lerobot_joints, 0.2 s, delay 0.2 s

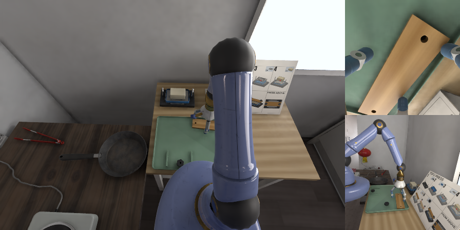R joints -11 40 -16 116 23 26 -15, 470 -14 28, 0 0 -100, 99 -10 0, 108, tips 0 -54 147, 57 34 147, -57 33 146. Torso joints 580. Base. Camera 11 153 773, 56 2 -83, 3 -100 0
{"j1.pos": -11.2, "j2.pos": 40.4, "j3.pos": -15.6, "j4.pos": 115.9, "j5.pos": 22.5, "j6.pos": 26.5, "j7.pos": -15.2, "grip.pos": 76, "thumb_x.pos": 0.0, "thumb_y.pos": -53.5, "thumb_z.pos": 146.9, "index_x.pos": 56.8, "index_y.pos": 33.8, "index_z.pos": 146.5, "middle_x.pos": -56.7, "middle_y.pos": 33.3, "middle_z.pos": 146.3, "t1.pos": 580.1, "forward.pos": 0.0, "left.pos": 0.0, "turn_left.pos": 0.0}

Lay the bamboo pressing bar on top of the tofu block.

{"j1.pos": -11.2, "j2.pos": 40.1, "j3.pos": -15.1, "j4.pos": 117.9, "j5.pos": 22.8, "j6.pos": 25.0, "j7.pos": -15.4, "grip.pos": 76, "thumb_x.pos": 0.0, "thumb_y.pos": -53.7, "thumb_z.pos": 146.9, "index_x.pos": 56.9, "index_y.pos": 33.9, "index_z.pos": 146.6, "middle_x.pos": -56.9, "middle_y.pos": 30.3, "middle_z.pos": 146.7, "t1.pos": 579.9, "forward.pos": 0.1, "left.pos": 0.2, "turn_left.pos": 0.0}
